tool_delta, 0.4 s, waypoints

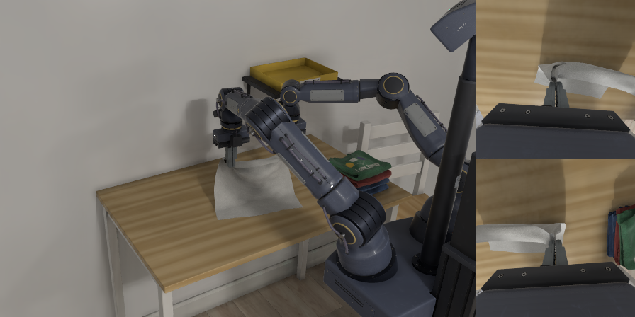R 179 831 1617, -1 100 2, 92 0 39, 2. L -9 827 1536, 0 100 -1, 89 0 46, 2. Base. Camera 985, 1 47 88, 100 -2 0

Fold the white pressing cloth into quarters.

R546500541502514504498 L546504546500517497498
